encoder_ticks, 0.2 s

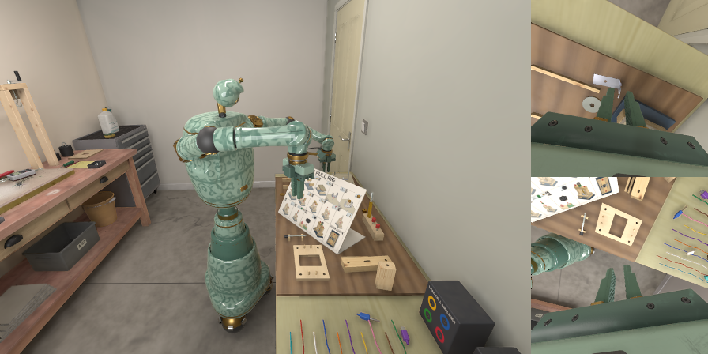R joints 118 26 -111 61 -103 111 -71, 586 -231 352, 0 0 -100, 91 -41 0, 17. L joints 63 79 -84 66 -106 76 -84, 372 637 71, 0 0 -100, 75 66 0, 20. Torso joints 383. Base. Camera 928 -913 765, -52 75 -41, 83 55 -5
3385,2349,784,2740,874,3308,1242,17,2769,2952,1090,2804,838,2915,1088,20,383,0,0,2048

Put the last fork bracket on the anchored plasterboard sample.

3385,2348,784,2740,874,3308,1242,17,2750,2934,1089,2780,854,2891,1087,20,383,0,0,2048
